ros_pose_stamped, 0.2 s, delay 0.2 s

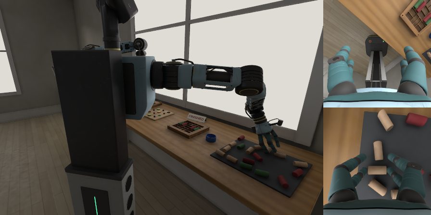R 265 -712 844, -28 -42 -86, -84 55 0, 45, tips 19 -31 131, 19 31 131, -19 31 131, -19 -31 131. L 370 -8 1122, 0 0 -100, 0 -100 0, 112, tips 19 66 131, 19 -66 131, -19 -66 131, -19 66 131. Base. Camera -580 -334 1283, 93 20 -29, 21 -98 0
right_pose: {position: {x: 0.2655, y: -0.7116, z: 0.8438}, orientation: {x: 0.459, y: -0.849, z: 0.124, w: 0.231}}
right_gripper: {position: 0.0454}
right_thumb: {thumb_x: 0.0186, thumb_y: -0.0308, thumb_z: 0.1311}
right_index: {index_x: 0.0186, index_y: 0.0308, index_z: 0.1313}
right_middle: {middle_x: -0.0186, middle_y: 0.0313, middle_z: 0.1311}
right_ring: {ring_x: -0.0186, ring_y: -0.0312, ring_z: 0.1312}
left_pose: {position: {x: 0.3696, y: -0.0085, z: 1.1222}, orientation: {x: -1.000, y: 0.000, z: 0.001, w: 0.001}}
left_gripper: {position: 0.1117}
left_thumb: {thumb_x: 0.0186, thumb_y: 0.0661, thumb_z: 0.1310}
left_index: {index_x: 0.0186, index_y: -0.0661, index_z: 0.1311}
left_middle: {middle_x: -0.0186, middle_y: -0.0661, middle_z: 0.1311}
left_ring: {ring_x: -0.0186, ring_y: 0.0661, ring_z: 0.1310}
base: {forward: 0.0000, left: 0.0000, turn_left: 0.000}

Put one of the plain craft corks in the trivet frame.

right_pose: {position: {x: 0.2853, y: -0.6848, z: 0.8887}, orientation: {x: 0.510, y: -0.819, z: 0.138, w: 0.222}}
right_gripper: {position: 0.0456}
right_thumb: {thumb_x: 0.0186, thumb_y: -0.0309, thumb_z: 0.1316}
right_index: {index_x: 0.0186, index_y: 0.0310, index_z: 0.1315}
right_middle: {middle_x: -0.0186, middle_y: 0.0296, middle_z: 0.1310}
right_ring: {ring_x: -0.0186, ring_y: -0.0294, ring_z: 0.1305}
left_pose: {position: {x: 0.3694, y: -0.0083, z: 1.1223}, orientation: {x: -1.000, y: 0.000, z: 0.000, w: 0.001}}
